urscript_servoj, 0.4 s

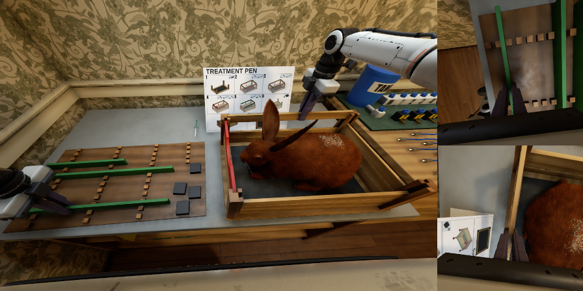R joints 100 34 -113 46 108 -85 -80, 609 -371 958, -1 0 -100, -100 0 1, 9. L joints 100 93 -120 108 83 -72 -72, 326 492 833, -1 0 -100, 100 3 -1, 10. Torso joints 376. Base. Head -3 50. Camera 147 -4 1341, 64 -3 -76, -5 -100 0
servoj([1.7537, 0.5996, -1.9654, 0.8114, 1.8780, -1.4771, -1.4033]) # right
rq_move(236) # right
servoj([1.7411, 1.6307, -2.0905, 1.8883, 1.4497, -1.2499, -1.2645]) # left
rq_move(235) # left
set_torso([0.376])
set_base([0.000, 0.000, 0.0000])
set_head([-0.0532, 0.8710])

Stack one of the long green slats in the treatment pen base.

servoj([1.6790, 0.5940, -2.0063, 0.8099, 1.8979, -1.3735, -1.4071]) # right
rq_move(255) # right
servoj([1.7423, 1.6330, -2.0887, 1.8902, 1.4496, -1.2533, -1.2649]) # left
rq_move(254) # left
set_base([0.000, 0.000, 0.0001])
set_head([-0.0515, 0.8690])
